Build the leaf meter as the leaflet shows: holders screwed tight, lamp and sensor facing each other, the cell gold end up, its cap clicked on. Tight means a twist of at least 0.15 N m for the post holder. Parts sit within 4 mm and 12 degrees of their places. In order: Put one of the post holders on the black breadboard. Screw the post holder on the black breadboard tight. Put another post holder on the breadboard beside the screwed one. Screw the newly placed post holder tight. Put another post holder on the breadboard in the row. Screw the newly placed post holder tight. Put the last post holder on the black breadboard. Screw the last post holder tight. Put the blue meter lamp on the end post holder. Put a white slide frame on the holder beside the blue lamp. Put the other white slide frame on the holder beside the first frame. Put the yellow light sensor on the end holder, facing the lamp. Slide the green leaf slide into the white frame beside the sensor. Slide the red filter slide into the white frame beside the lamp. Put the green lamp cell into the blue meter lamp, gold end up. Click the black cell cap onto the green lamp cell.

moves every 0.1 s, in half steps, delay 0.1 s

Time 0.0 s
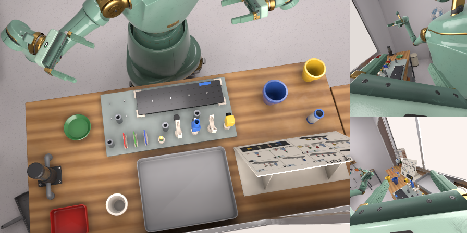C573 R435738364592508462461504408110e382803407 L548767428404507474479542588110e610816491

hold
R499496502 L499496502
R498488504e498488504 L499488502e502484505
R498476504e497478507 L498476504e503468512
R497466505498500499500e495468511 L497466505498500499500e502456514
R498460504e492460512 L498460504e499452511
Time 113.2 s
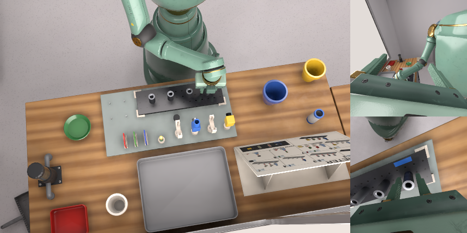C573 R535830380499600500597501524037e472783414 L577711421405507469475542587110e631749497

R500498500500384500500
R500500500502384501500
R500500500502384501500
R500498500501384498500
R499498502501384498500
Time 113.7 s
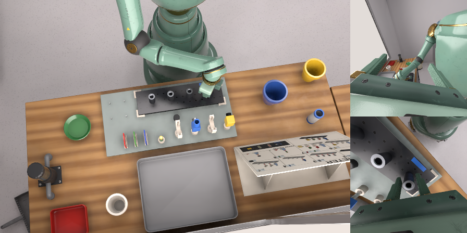C573 R535830380499600500521500598037e468778405 L577711421405507469475542587110e631749497

R499498502500384500500
R500498500500384500500
R500500500502384501500
R500500500502384501500e498490486
R500500500500384500500
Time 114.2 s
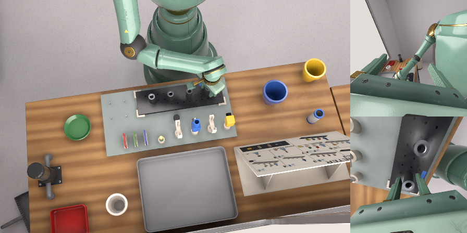C573 R535830380499600501422499562037e466774399 L577711421405507469475542587110e631749497

R500498500500382500500
R499498502500382500500
R499498502501384498500
R500500500501384498500
R500500500500384500500
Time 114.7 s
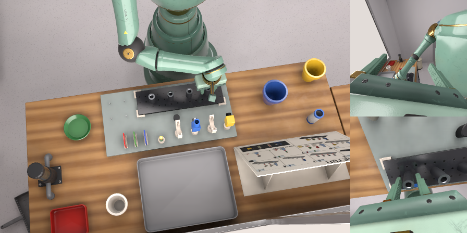C573 R535830380499600500406499466037e465771395 L577711421405507469475542587110e631749497

R500498500500384500500e499492493
R500498500500384500500
R500498500502392501500
R499500502502434501500
R499500502501478498500
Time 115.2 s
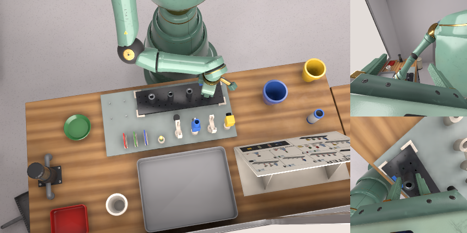C573 R535830380498600500484500401037e465768392 L577711421405507469475542587110e631749497

hold
R498498499500500500500
R500498500500500500463
hold
hold
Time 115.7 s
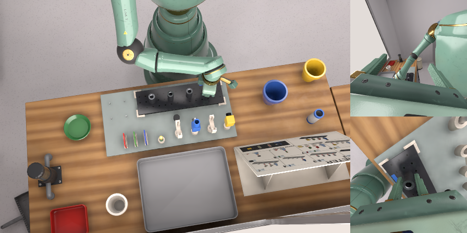C573 R535830380499600500486500401024e464768392 L577711421405507469475542587110e631749497

hold
R500500500500508500500
R500500500500550500500
R500500500500594500500
R500500500500614500500e502514514
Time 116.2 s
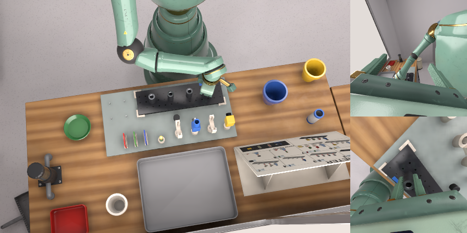C573 R535830380499600501460500408024e464768392 L577711421405507469475542587110e631749497

R500500500500616500500
R500500500500616500500
R500500500499616502500
R500500500499616502500
R500500500500616500500e505516518
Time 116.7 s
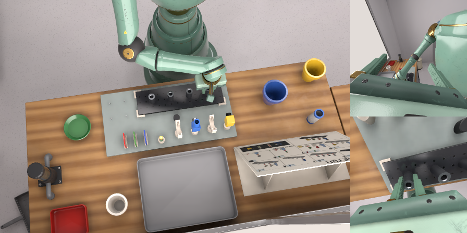C573 R535830380499600501400499506024e465772396 L576711421405507469475542587110e631749497

R500500500499618502500
R500500500499618502500
R500500500500616500500
R498500499500616500500e508516521
R498500499499616502500
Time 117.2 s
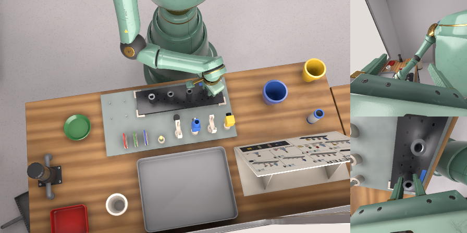C573 R535830380499600500462499593024e466776401 L577711421405507469475542587110e631749497

R498500499499616502500
R498502499500616500500
R498502499500618500500
R498502499499616502500e516518532
R498502499500616500500
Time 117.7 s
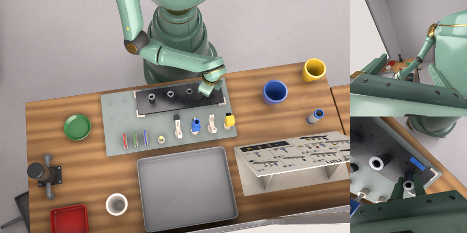C573 R535830380499600500567500574024e469780408 L577711421405507469475542587110e631749497

R498502499500616500500
R498502499499616502500
R498502499500618500500
R498502499500610500515
R498502499499566502513
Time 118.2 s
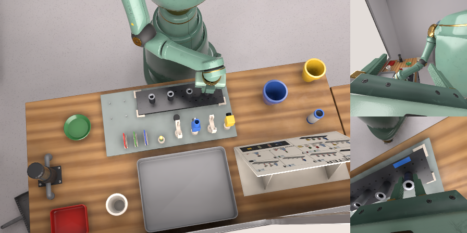C573 R535830380499600500597501474036e476784419 L577711421405507469475542587110e631749497

R499502502500522500500
hold
R500498500500492500500
R500498500500450500500
R500498500500404500500
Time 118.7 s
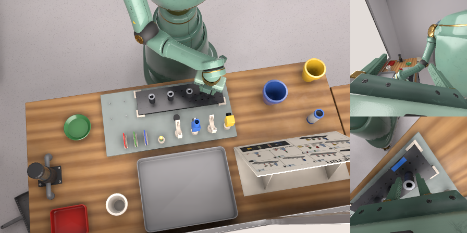C573 R535830380499600500598501481037e475784418 L577711421405507469475542587110e631749497

R500498500500386500500
R500500500500384500500
R500500500503384499500
R499498502503384499500
R499498502500384500500
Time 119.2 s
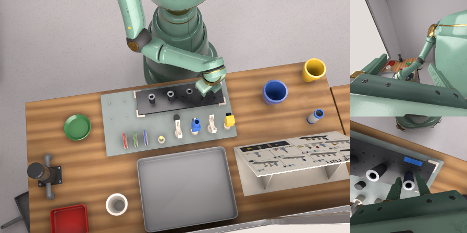C573 R535830380499600501561500579037e469780408 L577711421405507469475542587110e631749497

R500498500500384500500
R500500500502384501500
R500500500500384500500
R500498500501384498500
R499498502503384499500
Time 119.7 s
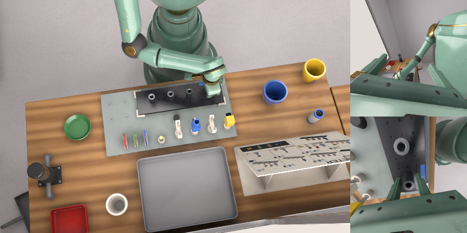C573 R535830380499600500456499590037e466776401 L577711421405507469475542587110e631749497

R498498499500384500500
R500500500500384500500
R500500500500382500500
R499498502500382500500e498490490
R499498502501384498500
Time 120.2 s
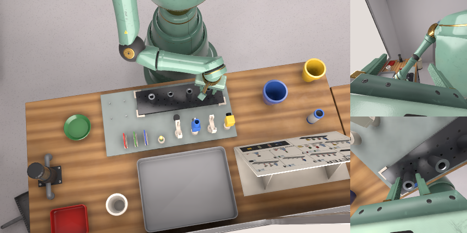C573 R535830380499600500400499499037e465772396 L577711421405507469475542587110e631749497

R499500502501384498500
R500500500500384500500
R500498500500384500500
R500498500500384500500
R500498500500392500500e501494494
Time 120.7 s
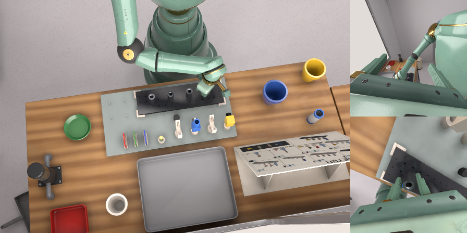C573 R535830380499600500457499410037e464768392 L577711421405507469475542587110e631749497

R500500500502434501500
R499500502502476501500
hold
hold
R500498500498502499463
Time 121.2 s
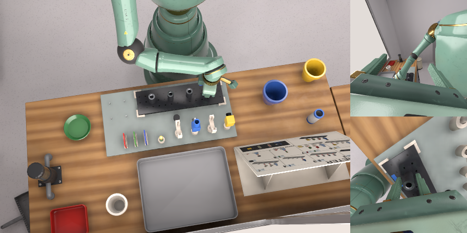C573 R535830380498600501486500401037e465768392 L577711421405507469475542587110e631749497

hold
hold
hold
R499500502500508500500
R499500502500550500500
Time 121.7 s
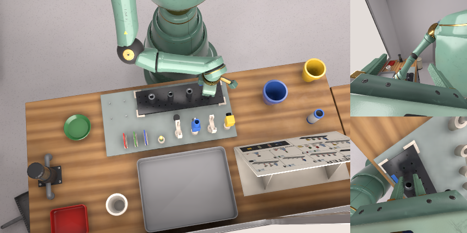C573 R535830380499600500483500401024e465768392 L577711421405507469475542587110e631749497

R499500502500594500500
R500500500500612500500
R500500500500616500500
R500500500500618500500e501516516
R500500500500616500500
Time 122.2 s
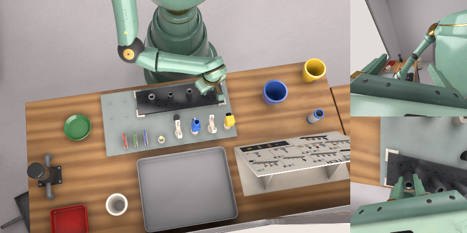C573 R535830380499600501407499463024e465771395 L577711421405507469475542587110e631749497

R500500500498616499500
R500500500498616499500
R500500500500616500500
R500500500499616502500e506516520
R500500500499618502500
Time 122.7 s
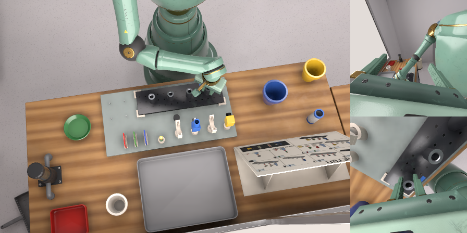C573 R535830380499600501419499558024e465773398 L577711421405507469475542587110e631749497

R500500500499618502500
R500500500499616502500
R498500499499616502500
R498500499500616500500e511516527
R498500499499616502500
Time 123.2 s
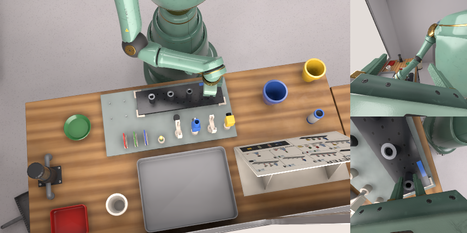C573 R535830380499600501528500596024e468778405 L577711421405507469475542587110e631749497

R498500499499616502500
R498502499500616500500
R498502499499616502500
R498502499499618502500
R498502499500616500500
